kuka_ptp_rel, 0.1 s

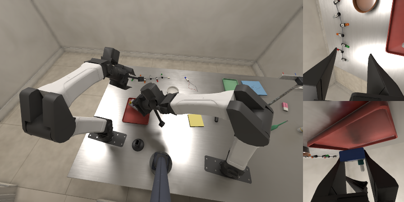R joints 69 20 110 2 91 -1, 239 159 52, 28 70 -65, -94 35 -3, 41. L joints -1 -26 132 37 86 81, 355 248 134, 59 -7 -80, -79 14 -59, 66. Camera -90 18 635, 55 15 -82, 25 -97 0

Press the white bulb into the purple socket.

R: PTP_REL {A1 0.05, A2 0.63, A3 0.44, A4 -0.89, A5 -0.22, A6 0.36}
R: GRIP(36.6)
L: GRIP(66.0)
